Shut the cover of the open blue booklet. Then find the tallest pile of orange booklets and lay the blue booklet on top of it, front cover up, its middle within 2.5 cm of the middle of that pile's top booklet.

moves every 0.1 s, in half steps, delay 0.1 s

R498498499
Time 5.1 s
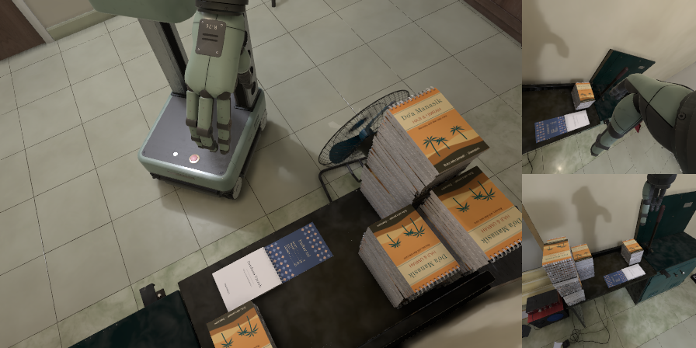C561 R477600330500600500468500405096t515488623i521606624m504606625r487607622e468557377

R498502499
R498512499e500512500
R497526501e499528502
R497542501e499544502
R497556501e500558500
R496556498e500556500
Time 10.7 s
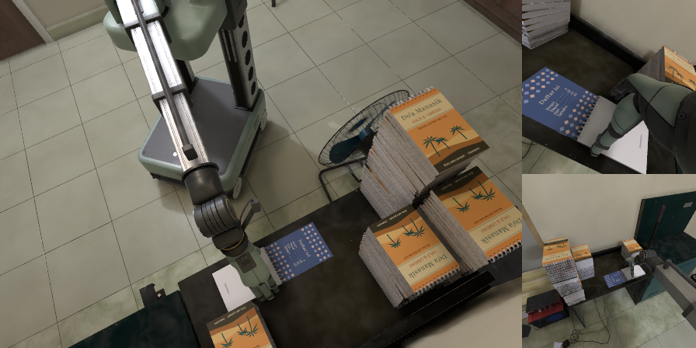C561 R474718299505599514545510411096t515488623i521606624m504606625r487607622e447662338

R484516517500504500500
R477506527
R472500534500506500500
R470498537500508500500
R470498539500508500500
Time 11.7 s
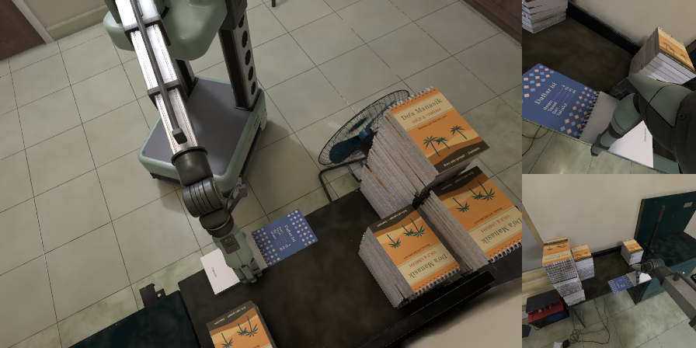C561 R465720312506599513537510408096t515488623i521606624m504607625r487607621e439664352

hold
hold
R501480503490512502500
R507464505481524505500t500502501i500498501m500498500r500498500
R518458514473532506500t500505501i500495501m500495500r500494500
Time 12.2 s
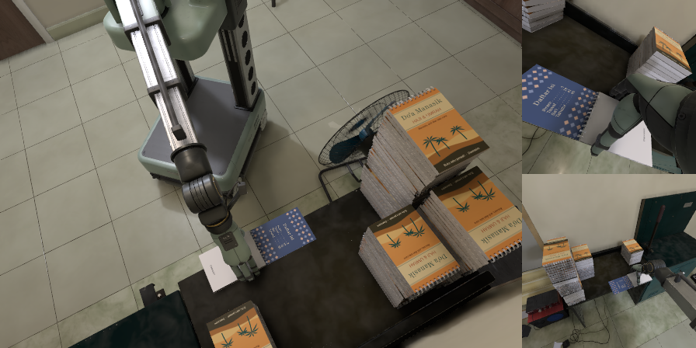C561 R464718312506599509532507405096t515488623i521606624m504606625r488607622e440662356

R530464522472534505500t500508501i500492501m500491500r500492500
R542478534472534505500t500509500i500491500m500490500r500490500
R553490543472534505500t500510500i500490500m500489500r500490500
R560498548472536505500t500510500i500490500m500489500r500489500
R562502552472536505500t500511500i500490500m500489500r500489500
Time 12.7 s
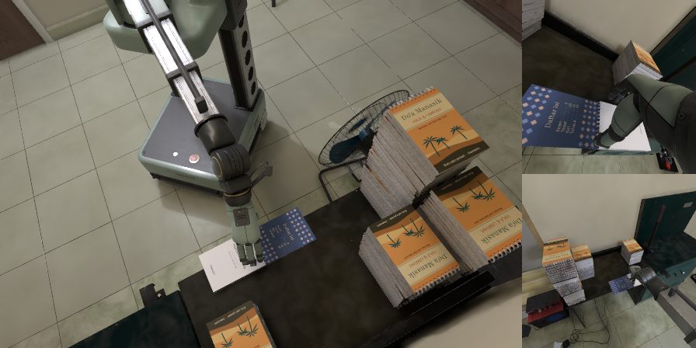C561 R473714319501599487506487401073t515502624i521590625m504591625r488591622e455663374

R562504552471536507500t500506500i500495500m500495500r500495500
R564502552469534506500t500505500i500495500m500495500r500495500
R564502552469534506500t500504500m500499500
R564502552470534504500t501517499i500490500m500495500
R564500552470536504500t500501500i500499500m500498500
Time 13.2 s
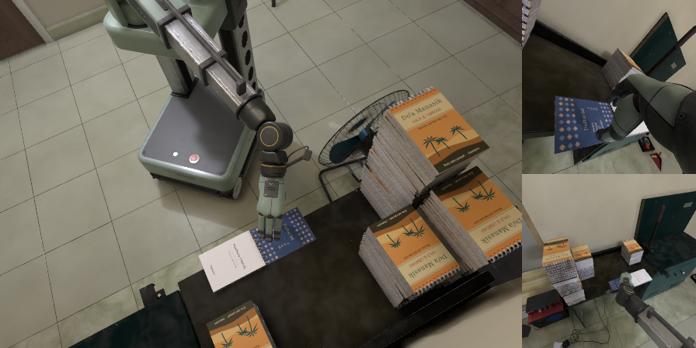C561 R487714329491594466482465408053t515514624i521581625m504583625r488583622e477671391

R564502552472534505500i500501500
R560502548474532504500
R549502542479526504500t500497500
R530502526488518503500
R514500513495508502500
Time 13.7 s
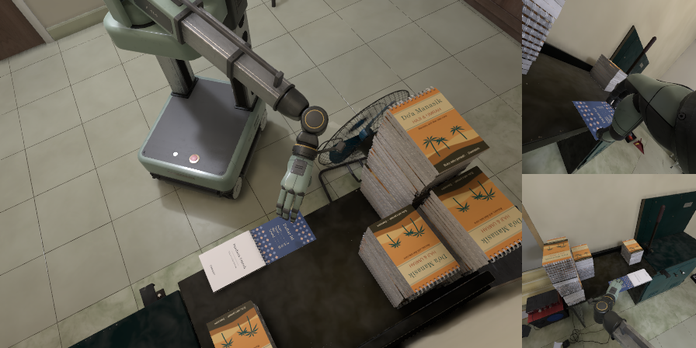C561 R498715339479586453465449422055t515512624i521582625m504582625r488583622e496679401

hold
R498498499
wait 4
R496500498
hold
hold
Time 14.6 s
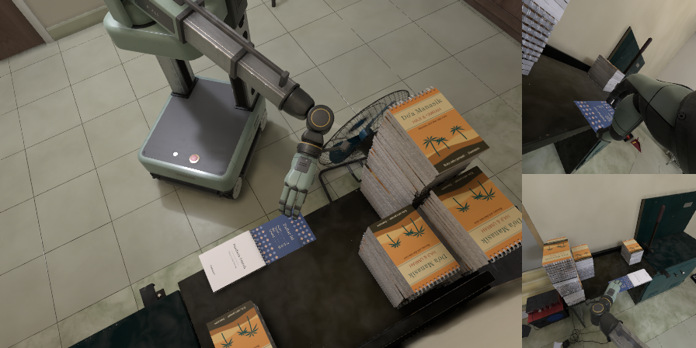C561 R499715339479586453464448422055t515512624i521582625m504582625r488583622e497679401

hold
R497520497
R496542494
R490556487
R484552482
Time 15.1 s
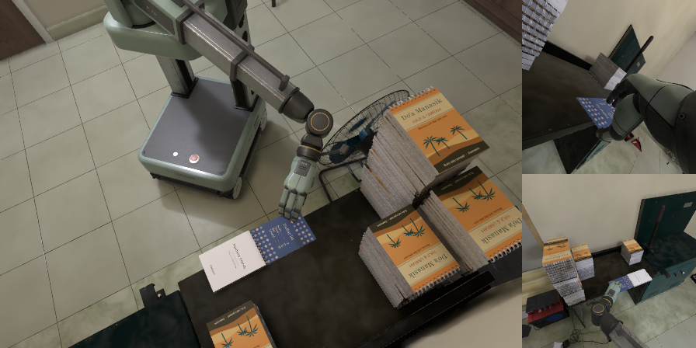C561 R498721338478586453464448422055t515512624i521582625m504582625r488583622e497684400

R477534477
R476510476t500502500i500498500m500498500r500498500
R481480483503500499500t500505500i500495500m500495500r500495500
R491454491503502497500t500505500m500495500r500495500
R493428495508504497500t500505500i500495500m500495500r500495500
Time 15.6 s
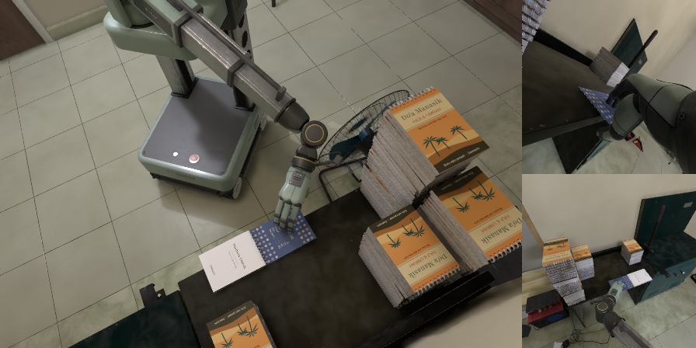C561 R495722334479586454464449422047t515515624i521578625m504577625r488579622e494685397

R490412493512510492500t500504500i500495500m500495500r500495500
R477406488520516489500t500504500r500495500
R464404482524522485500t500504500r500497500
R451412476530526482500t500508499i500495499m500497499
R444424473530528481500t499500500i500499500m500499500
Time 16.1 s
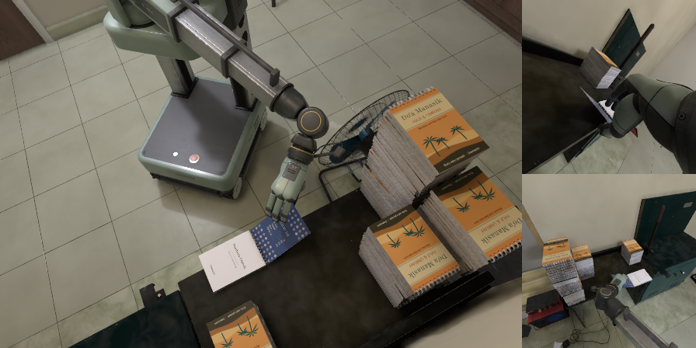C561 R488702331482594472448467421033t515523624i521571625m504571625r488573622e492662389

R437436470531528479500t500499500
R435446469530528476500m500501501
R431454467529528474500i500501500m500501500
R427464468529526474500
R422472468528526471500
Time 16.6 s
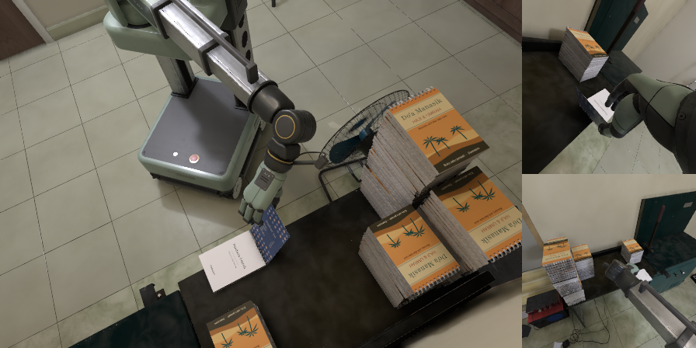C561 R476692326495600494431493428036t515521624i521572625m504572625r488573622e480643371

R422480470528526471500
R422486470526526470500
R422494468525524467500
R424504469524522467500
R429514468524522465500
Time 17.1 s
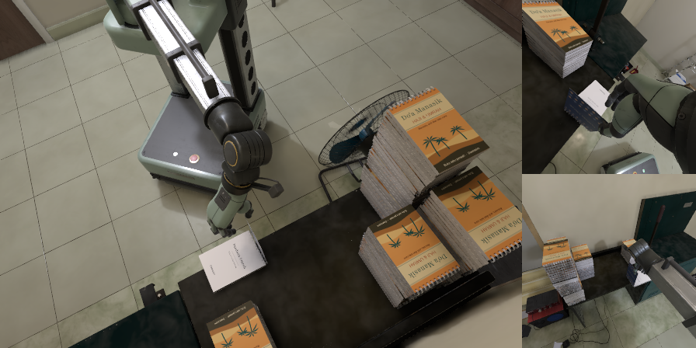C561 R461690320519597513421523444036t515521624i521572625m504573625r488573622e459635354

R432522470522520464500
R437528470523520462500
R440534473521520461500
R443538475520520461500
R445544480518520460500
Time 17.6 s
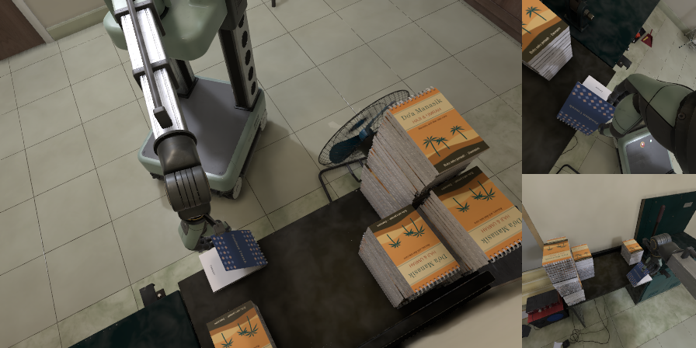C561 R449697314548585524424553462036t515521624i521572625m504573625r488573622e436639340

R447548481517520462500
R450554484515520461500
R455558489515520461500
R458560492514520458500
R459558493512520457500
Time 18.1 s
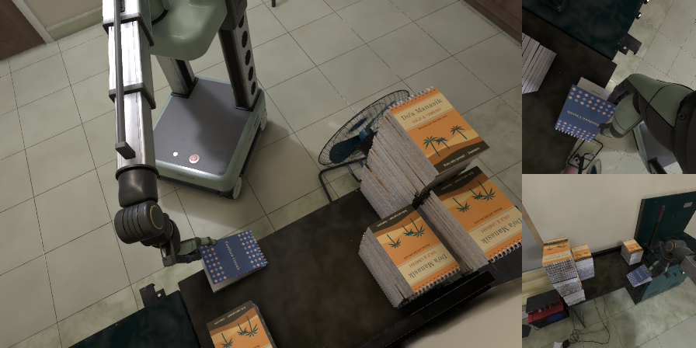C561 R440708311574563524440577481036t515521624i521572625m504573625r488573622e414652333

R451544492510522458500
R441530489508522458500
R437520490507522459500
R440520491507522459500
R456526496505522459500
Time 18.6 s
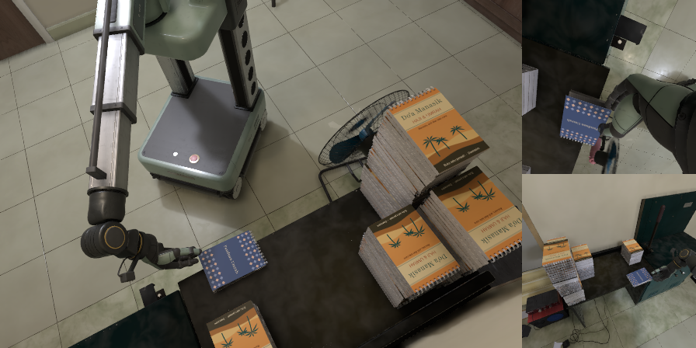C561 R430714308592536513465593494036t515521624i521572625m504573625r488573622e391666332

R471534500502522457500
R482538505502522457500
R488542508501522459500
R490540507501522459500
R491538505499520462500
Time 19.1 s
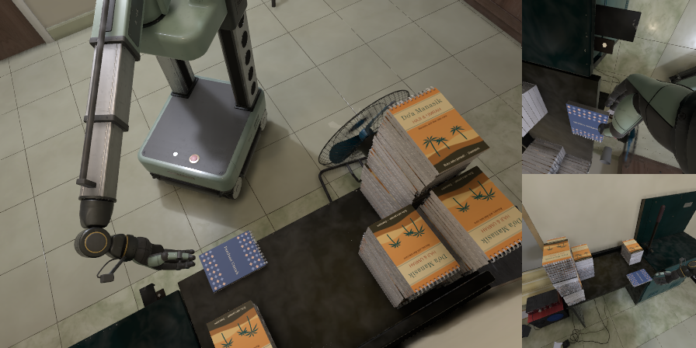C561 R426721309600505498495600500036t515521624i521572625m504573625r488573622e378684337

R494524504499514473500
R495512502
hold
hold
hold
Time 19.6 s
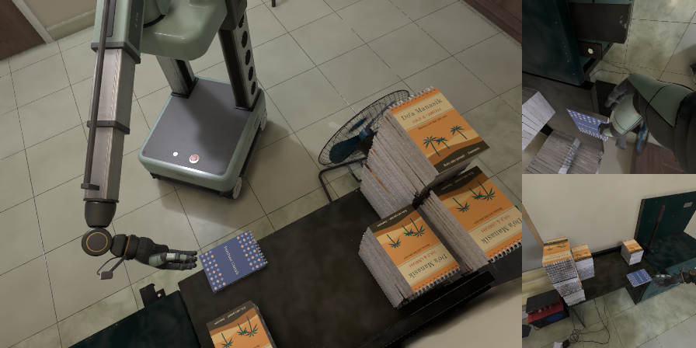C561 R425724309599493492507600499036t515521624i521572625m504573625r488573622e375692340

hold
hold
R501498503
R503498503
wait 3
R513500501t500501500i500499500m500499500r500498500
R525498502m499500500r500497500
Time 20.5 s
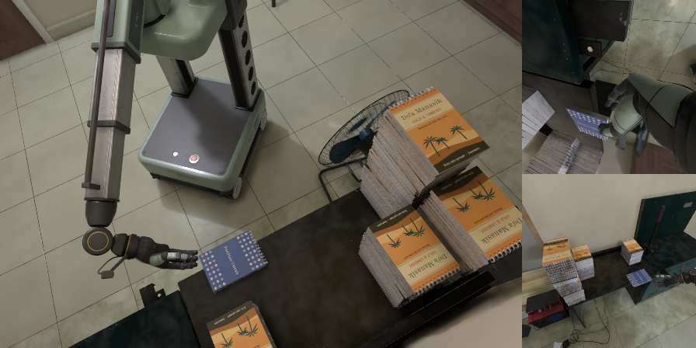C561 R426724309599493492507600499036t515521624i521572625m504573625r488573622e375692341

R536498503t500508499i500496500m500498500
R538498504t500501500i500499500m500499500r500499500
R536498503t500502500i500497500m500496500r500496500
R531498503t500502501i500495500m500495500r500495500
R520498500r500495500
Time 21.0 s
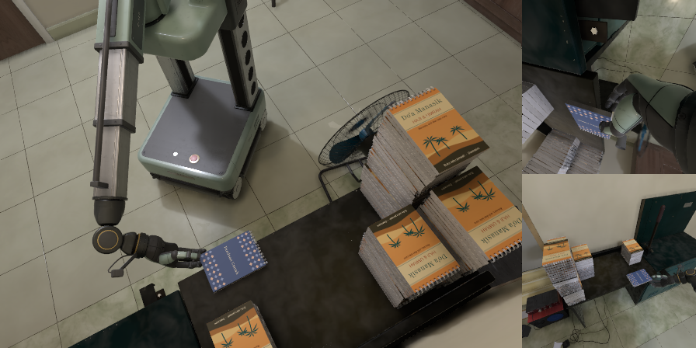C561 R433724310599493492507600499029t515525624i521569625m504569625r488568622e382692342

R509498500t500504500i500495500m500495500r500495500
Rt500505500i500495500m500495500r500495500
Rt500505500i500495500m500495500r500495500
R499498502t500504500i500495500m500495500r500495500
Rt499505500i500495500m500495500r500495500
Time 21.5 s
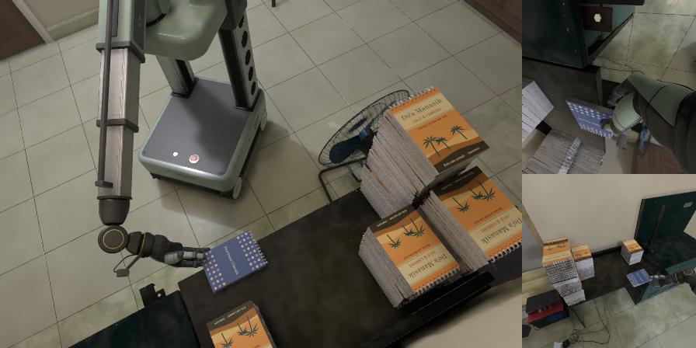C561 R435724310599493492507600499015t516531625i521561626m504562625r488560622e383692342

Rt499505500i500501500m500495500r500495500
Rt500505500i500502500m500495500r500495500
Rt501505498i500495498m500498499r500496500
Rt502515494i499488497m501495497
R498498499t503524489i499484494m501492495
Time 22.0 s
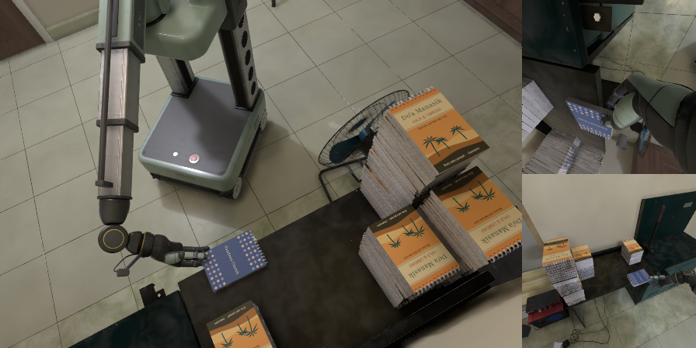C561 R435724310599493492507600499008t515535624i521558625m504558626r488553622e383692342

Rt503527488i499484494m501491496
Rm500491496
hold
hold
R497476501t503525489i499484493
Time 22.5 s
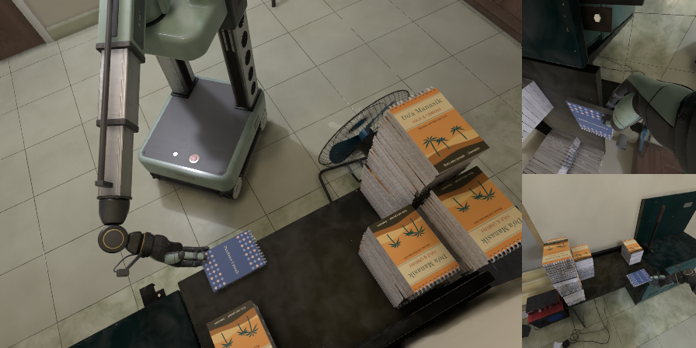C561 R435724310599493492507600499006t515537624i521558625m504558625r488553622e383692342

R498454504
R502432505
R509422509501498498500
R526410511
R542402514502496496500
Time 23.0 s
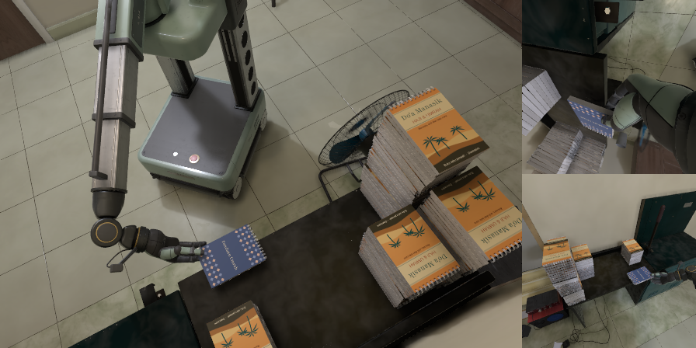C561 R437711311599493492507600499006t515537624i520558625m504557625r488553622e385680343

R559392515502494496500
R568388515502494496500
R575384518502492496500
R577384519502492496500
R577382519502492496500
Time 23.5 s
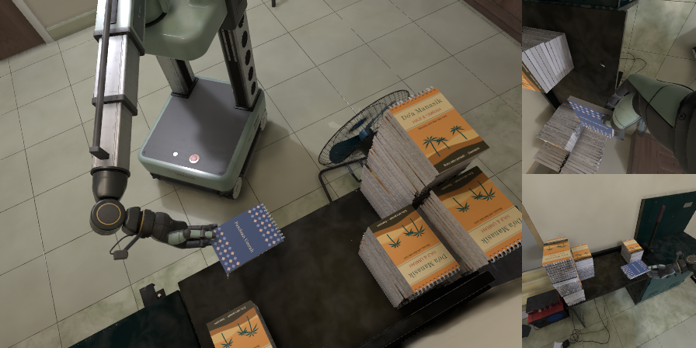C561 R451687315600492497508600501006t515537624i520558625m504557625r488553622e397660345

R578384517502494496500
R578384517502494495500
R577384519501494494500t502525489
R577384519501494494500
R577384519502492496500
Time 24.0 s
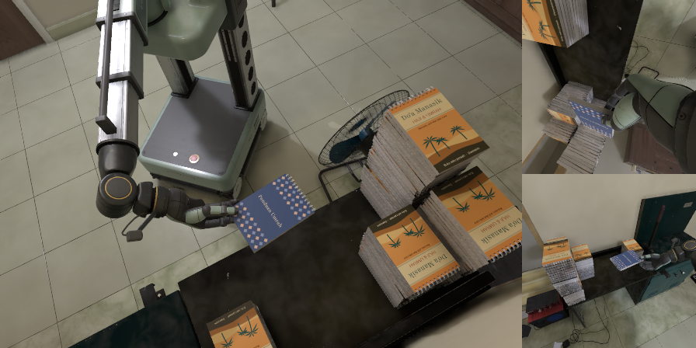C561 R470660320599490502510599503006t515537624i520557625m504557625r488553622e411640346

R577384519502492496500
R578384517502492496500
R581386519502494495500
R587392521502494495500
R597406523502492495500
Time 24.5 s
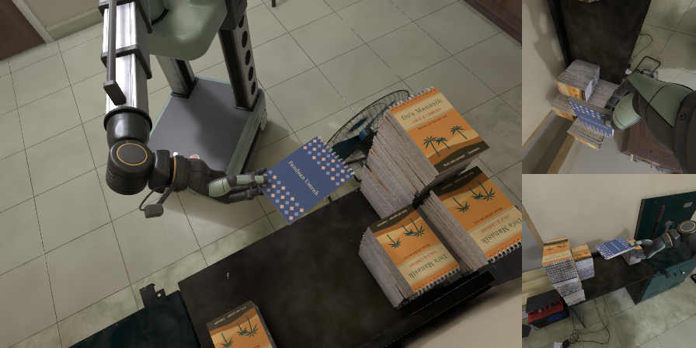C561 R488636324599488507512599505006t515537624i520557625m504557625r488553622e426620346

R604420526502492496500
R611440527502492496500
R614456529502492496500
R616474529502492495500
R617488528
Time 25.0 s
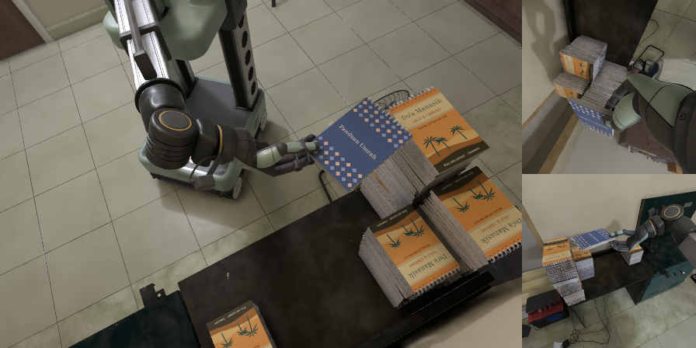C561 R511626330598486512513599507006t515537624i520557625m504557625r488553622e447610348

R616500529502494495500
R612506528502494496500t501525489
R594506524502494496500
R573504519
R541500512
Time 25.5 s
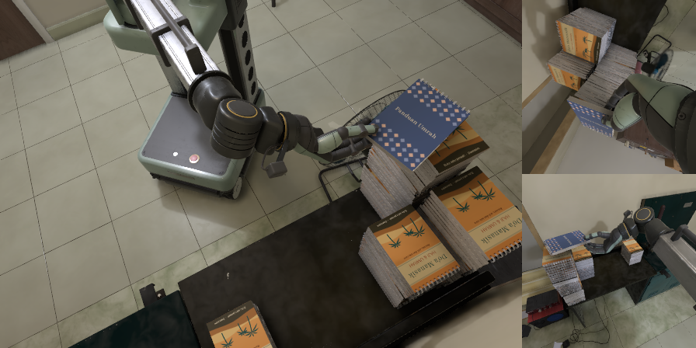C561 R533627336597484516515599509006t515537624i520557625m504557625r488553622e467612350

R517498505
hold
hold
hold
hold
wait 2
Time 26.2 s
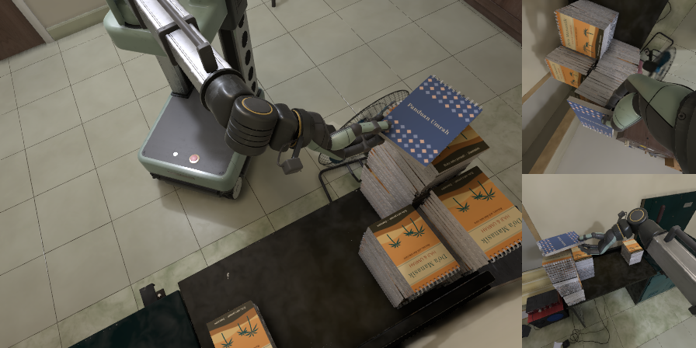C561 R536627336597484516515598509006t515537624i520557625m504557625r488553622e469612351

R496496500
hold
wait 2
R507504503498500499500
R516510507497502501500
R524516511497504503500
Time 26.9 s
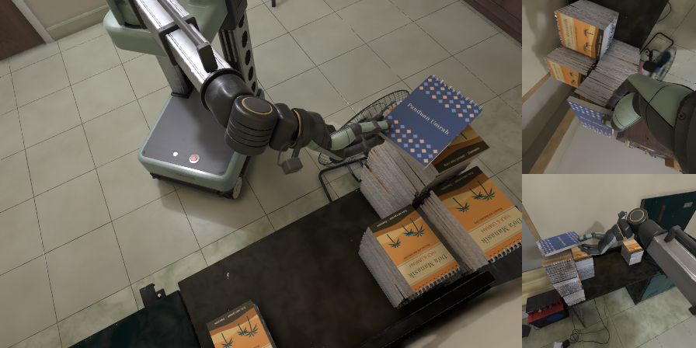C561 R537628337597484516515599508006t515537624i520557625m504557625r488553622e470612351

R525518513496506505500
R520520509494506504500
R516520509
R509520504497504501500
R505518504
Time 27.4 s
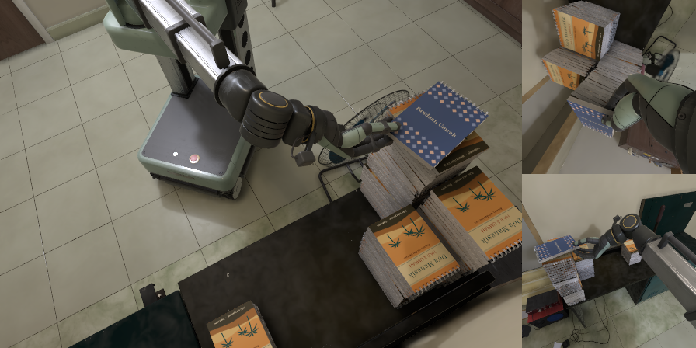C561 R541633339598487513512599504006t515537624i520557625m504557625r488553622e474615356

R500512500
hold
R498500499
hold
hold
